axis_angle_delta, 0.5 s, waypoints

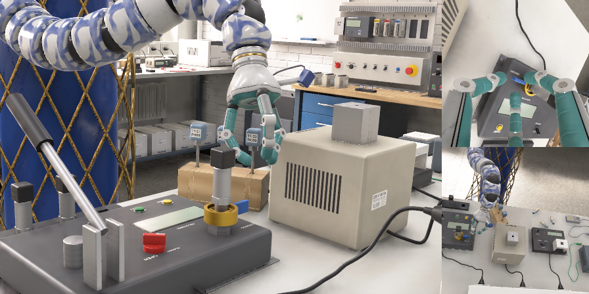R 519 508 166, 47 13 -87, 65 -72 25, 31, tips 0 -23 146, 20 12 146, -20 12 146. Camera 1370 432 375, -97 1 -23, 0 100 3

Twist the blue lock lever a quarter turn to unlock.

position: 0.0 0.0 0.2; rotation: -0.21 0.02 0.98 1.7; gripper: 3.2; thumb: 0.0 0.0 0.0; index: 0.1 0.1 0.0; middle: -0.1 0.1 0.0
